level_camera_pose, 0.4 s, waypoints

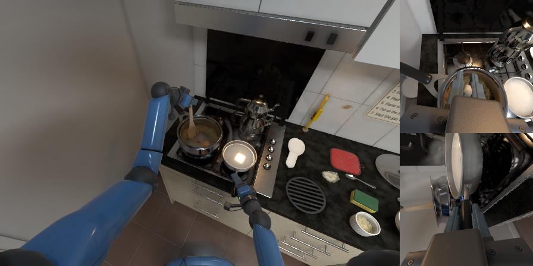R 162 759 364, -22 36 91, 27 92 -29, 23. L -32 544 655, 48 66 58, 77 0 -64, 14. Base. Head 0 50. Camera 911, 0 77 64, 100 0 0
R541690341478536591527592471023 L492636414548566558577500436014 B500500500 E500500

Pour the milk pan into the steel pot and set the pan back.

R540690341478536591527592471000 L491636402548566558577500436000 E501500
